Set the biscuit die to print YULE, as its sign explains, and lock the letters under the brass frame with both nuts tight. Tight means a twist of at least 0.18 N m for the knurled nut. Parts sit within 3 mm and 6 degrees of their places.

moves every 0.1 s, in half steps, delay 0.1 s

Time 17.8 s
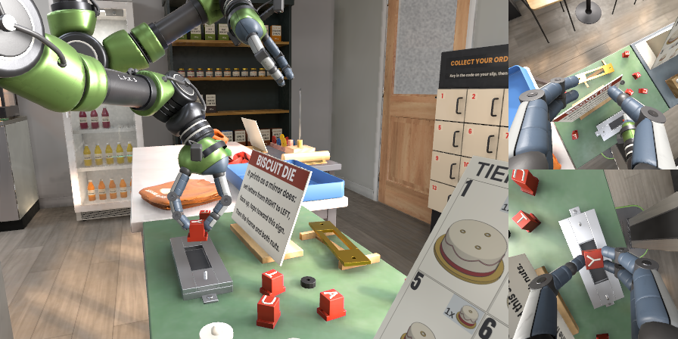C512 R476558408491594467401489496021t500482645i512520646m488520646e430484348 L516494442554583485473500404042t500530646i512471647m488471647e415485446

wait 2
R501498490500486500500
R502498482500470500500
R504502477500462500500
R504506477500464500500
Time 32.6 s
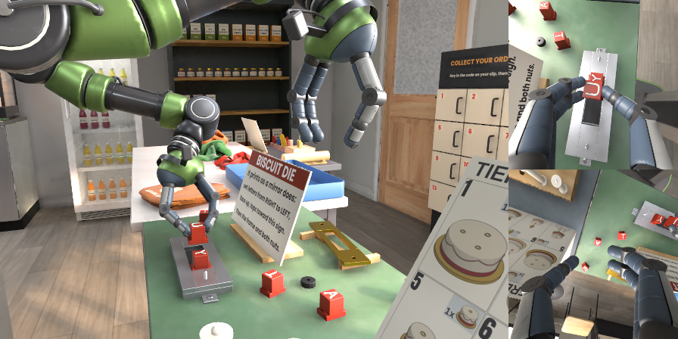C512 R526514364492600494433499574041t500470645i512529647m488529647e444483344 L475561411530579446407510464021t500519645i512481646m488481646e394484444

L496504500503500490500
L496506498503498488500
L496516498
L496528498
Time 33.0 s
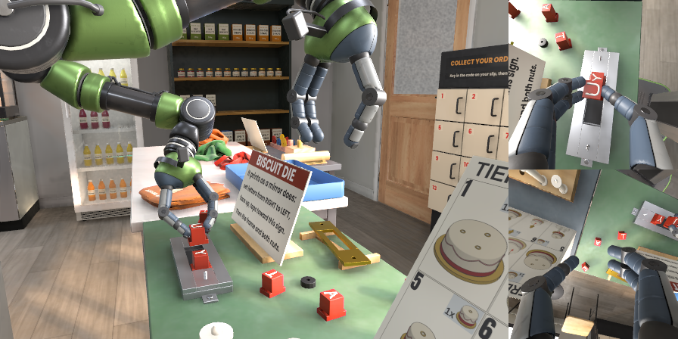C512 R526514364492600494433499574041t500470645i512529647m488529647e444483344 L474562411534578447408515464021t500519645i512481646m488481646e392483444

L496536500502500498500
L498538500
L498532500
L500524500
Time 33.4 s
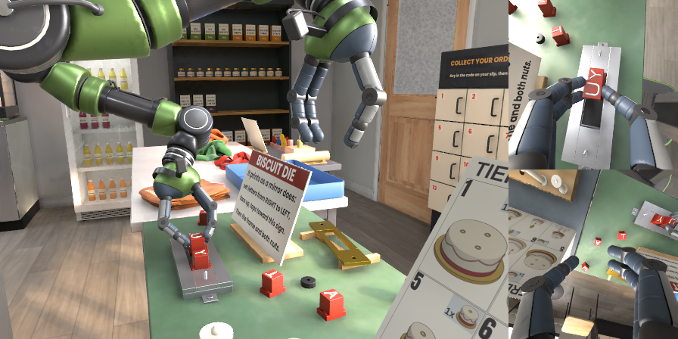C512 R526514364492600494433499574041t500470645i512529647m488529647e444483344 L474567411535578448408517463021t500519645i512481646m488481646e392483444

L500514500
L500508500
L498504500
L496504498
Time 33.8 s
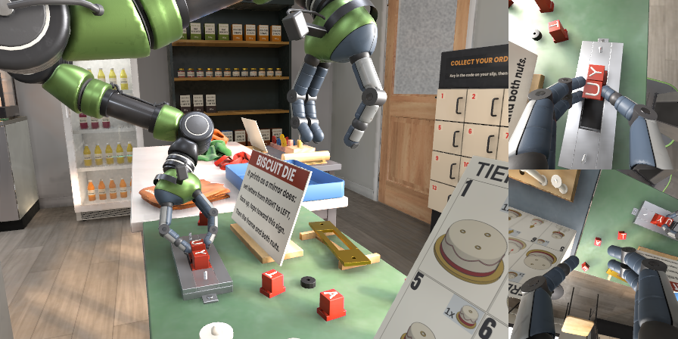C512 R526514364492600494433499574041t500470645i512529647m488529647e444483344 L474570411535578448408517464021t500519645i512481646m488481646e394484444

L496504498
L498506496
L500508498
L500510498
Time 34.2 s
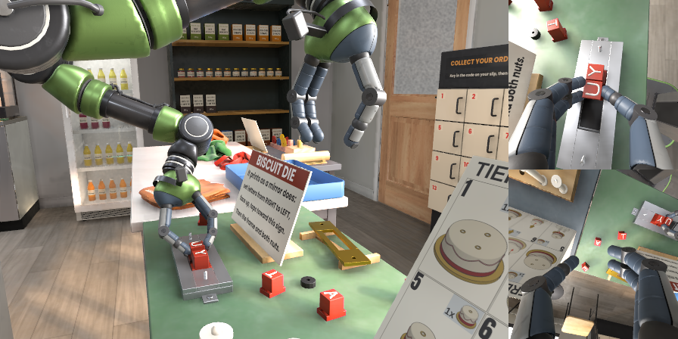C512 R526514364492600494433499574041t500470645i512529647m488529647e444483344 L474571411535578448408517464021t500519645i512481646m488481646e394484444

L500508498
hold
hold
hold
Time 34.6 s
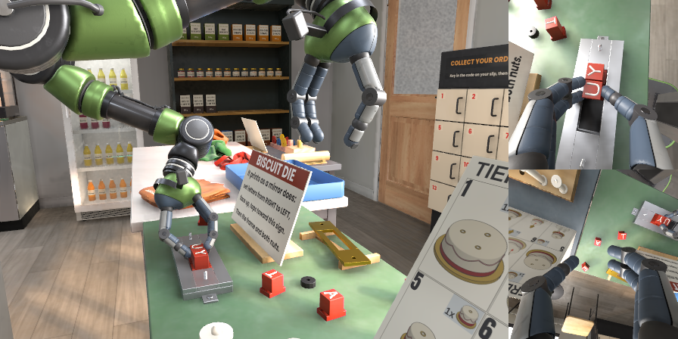C512 R526514364492600494433499574041t500470645i512529647m488529647e444483344 L474572411535578448408517464021t500519645i512481646m488481646e395484444

R498500500500502500500 Lt500496499i500504499m500504499
R500504502500504500500 Lt500501500i500501500m500501500
R505512506500512500500 Lt500502500i500499500m500498500
R511522509500520502500 L500498498t500503500i500497500m500497500
R518536514500532504500 L498494500t500503500i500496500m500496500
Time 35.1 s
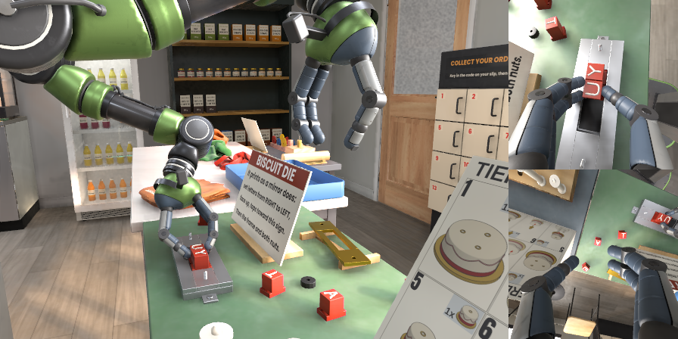C512 R526515364492600494434499575041t500470645i512529647m488529647e444483344 L474572411535578448408517464023t500520645i512480647m488480647e395484444

R524546520500542504500 L500488500t500507500i500493500m500494500
R529554523503548506500 L500476500i500495500
R531556525503552506500 L502462502500496500500t500504500i500497500m500497500
R531558525503554506500 L507442509502490502500t500504500i500497500m500496500
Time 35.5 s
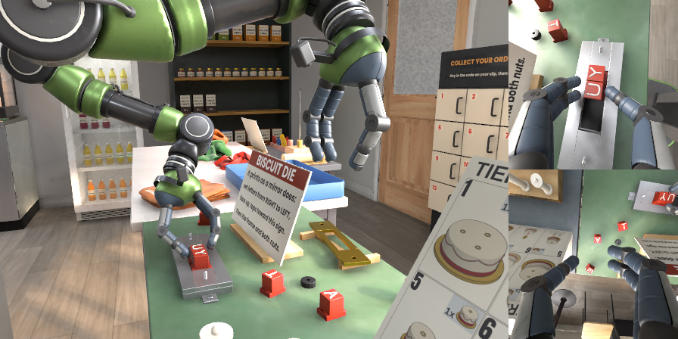C512 R530523368488599497453497588041t500470645i512529647m488529647e450481347 L475570411535578448409517463036t500527645i512474647m488474647e394484444

R529558523502554504500 L516426518504480502500
R529558523502554504500 L528412531506468503500
R529558523502552504500 L537406540508458503500m500499500
R529558525504552504500 L543402546511452505500
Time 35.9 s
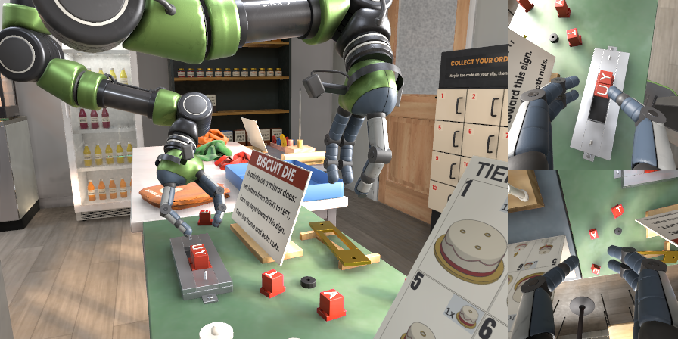C512 R535532371485599502480495598041t500470645i512529647m488529647e460477351 L478559414540579454413517454042t500530645i512472647m488471647e390483444

R531558525504554504500 L545402547511450507500
R531558525504554504500 L548402549511450509500
R531556523504554504500 L550404551509448509500
R524550520504554504500 L552412553509448509500
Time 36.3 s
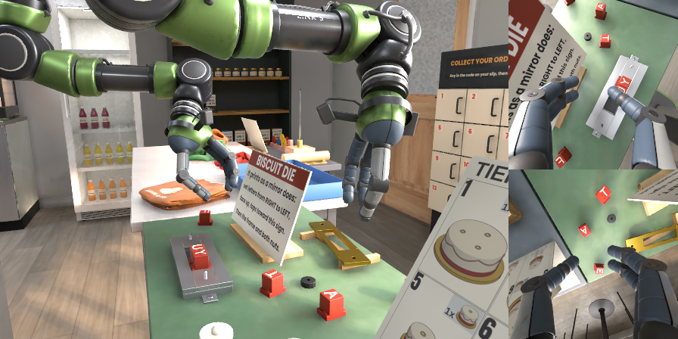C512 R540541376484598508508493599041t500470645i512529647m488529647e470471355 L485544422547583470427517434042t500530645i512471647m488471647e387482442

R520542516504554504500 L556424552509448509500
R513528511504554504500 L560440556509448511500
R507516507505554506500 L567454557507450513500
R502508504505552506500 L569466561506450515500
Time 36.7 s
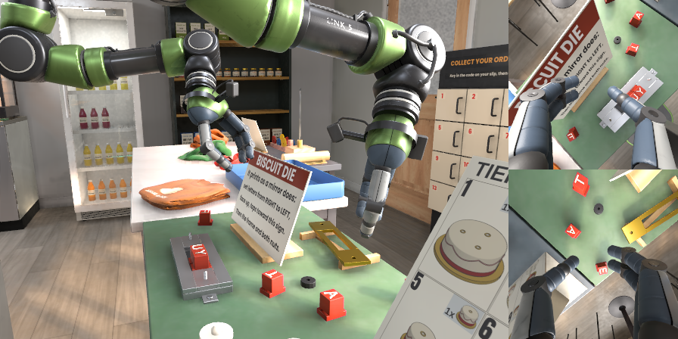C512 R543548378486598515536491593041t500470645i512529647m488529647e481464357 L494533431547587488447517417042t500530645i512471647m488471647e390483442

R500504502503552506500 L573472561506450515500
R500502500503552506500 L573474563506448515500
R498500500505554506500 L575474562504448516500
R498500500505554508500 L573474563502448516500
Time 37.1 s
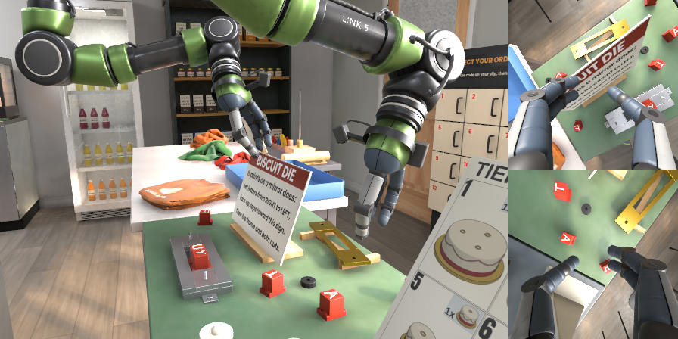C512 R544549379488597520561491579041t500470645i512529647m488529647e486460356 L505529441541591502470516406042t500530645i512471647m488471647e401485443

R496502500505554508500 L573476563502450516500
R498500500507552505500 L573478563500450516500
R498500500507552505500 L571484563500450514500
R498500500506552503500 L559500560497448512500
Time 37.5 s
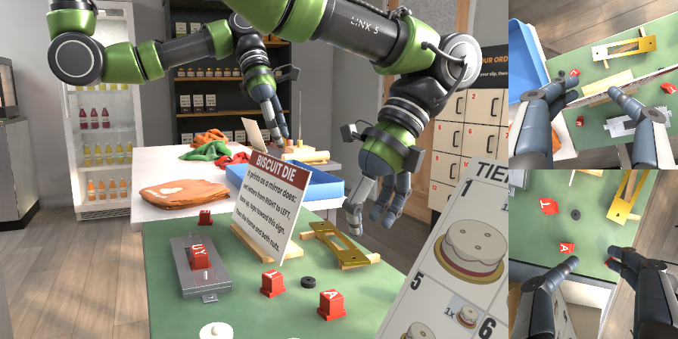C512 R544549380491596526581492558041t500470645i512529647m488529647e487459354 L517525451531594512494515401042t500530645i512471647m488471647e415485445

R496500500507554505500 L542522554497448512500
R496500500506554503500 L523550548497448510500
R496500500508554503500 L509572545499448508500
R496502500508552503500 L499588542499446506500
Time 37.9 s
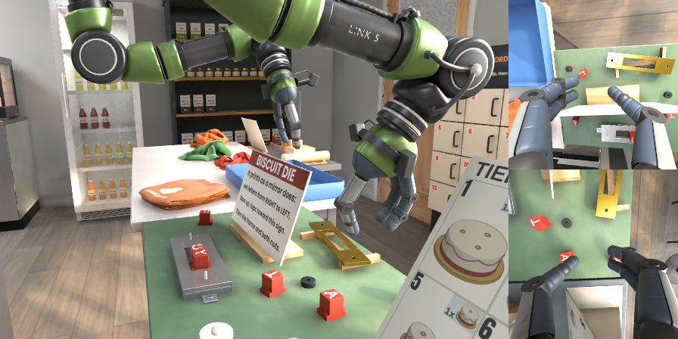C512 R544550380497595530594492533041t500470645i512529647m488529647e485462350 L524530459520596518521514403042t500530645i512471647m488471647e424484447

R496502500508552501500 L492596541496446504500
R496502500508552501500 L490600541496446504500
R496502502508554501500 L490602541496448504500
R496500502508554501500 L490602541496448504500
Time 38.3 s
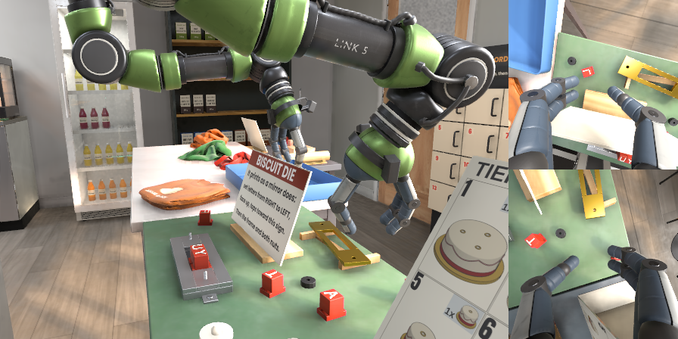C512 R544550380505594534600492505041t500470645i512529647m488529647e480467346 L523544466511597521547513413042t500530645i512471647m488471647e424484448

R496500502508554501500 L490600539496450504500
R496500502508552499500 L492592535496456502500
R496502502508552499500 L491582527496464502500
R496502502508552497500 L494564519498474500500
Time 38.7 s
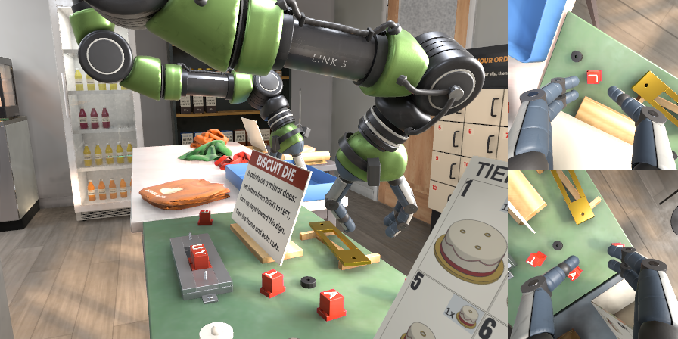C512 R545550381515593535597493476041t500470645i512529647m488529647e472472343 L522560472503598520568513427042t500530645i512471647m488471647e427484449

R496502500508554497500 L495546511498484500500
R496500502508554497500 L496526504
R496500502508554497500
R496502502508554497500 L498504500
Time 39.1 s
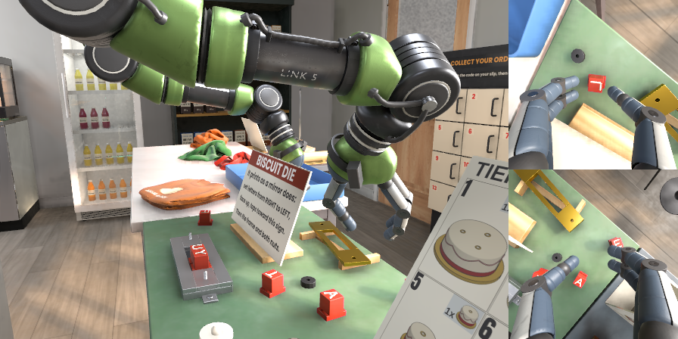C512 R545551381526591532586494450041t500470645i512529647m488529647e464477341 L521567474501598519574512434042t500530645i512471647m488471647e429483450

R498504502508552495500
R502506502508552495500
R506508501508550495500
R506506501506538495500
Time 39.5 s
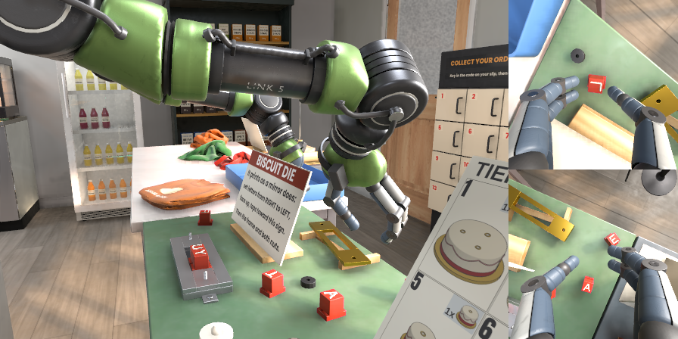C512 R545552381536590527569494428041t500470645i512529647m488529647e455480340 L521568474501598519574512434042t500530645i512471647m488471647e429483450

hold
hold
hold
hold
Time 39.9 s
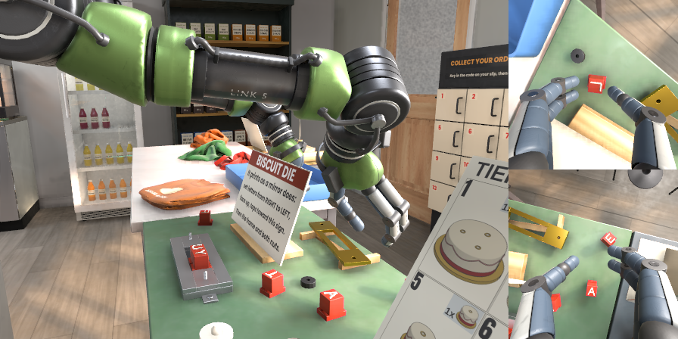C512 R546552382540589523559495419041t500470645i512529647m488529647e451481340 L521568474501598519574512434042t500530645i512471647m488471647e429483450

hold
R508506499502516498500
R516514498506532495500
R524520497507544493500
R528524497507550493500
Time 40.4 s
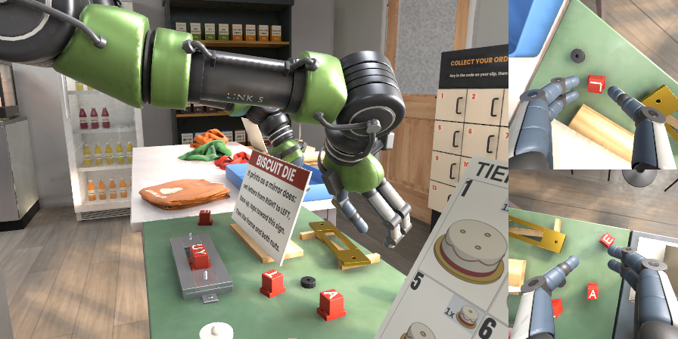C512 R548554381543588521551495414041t500470645i512529647m488529647e450482340 L521568474501598519574512434042t500530645i512471647m488471647e429483450

R530524497507552491500
R530524497507552491500
R530524497507552489500
R528524497507552489500
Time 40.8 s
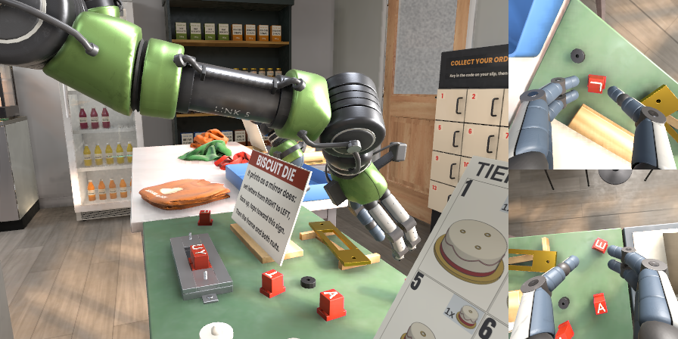C512 R553558381551585511526497403041t500470645i512529647m488529647e449482340 L521568474501598519574512434042t500530645i512471647m488471647e429483450

R528524499505552489500
R528524499505552489500
R528526499503548490500
R526526499503544490500
